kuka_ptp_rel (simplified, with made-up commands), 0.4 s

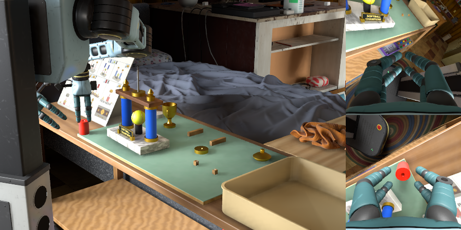R joints 68 -3 -97 64 73 -76 39, 447 74 81, 0 0 -100, 85 52 0, 49, tips 18 -32 131, 19 33 131, -19 33 131, -19 -33 131. L joints 44 69 -97 126 -59 22 -145, 250 54 127, -7 -87 -49, -85 -21 49, 5, tips 19 11 131, 19 -10 131, -19 -12 131, -19 11 131. Torso joints 777. Base. Camera -1089 -791 654, 90 31 -31, 32 -95 0

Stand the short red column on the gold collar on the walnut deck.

R: PTP_REL {A1 -1.77, A2 -0.71, A3 -0.65, A4 -2.17, A5 -1.30, A6 1.79, A7 -0.77}
R: GRIP(18.0)
R: SET_thumb({thumb_x 0.0, thumb_y 17.5, thumb_z -3.9})
R: SET_index({index_x 0.0, index_y -23.5, index_z -5.9})
R: SET_middle({middle_x 0.0, middle_y -23.4, middle_z -5.9})
R: SET_ring({ring_x 0.0, ring_y 23.5, ring_z -5.9})
L: PTP_REL {A1 0.02, A2 -0.02, A3 -0.03, A4 0.01, A5 -0.06, A6 -0.03, A7 0.06}
L: GRIP(5.2)
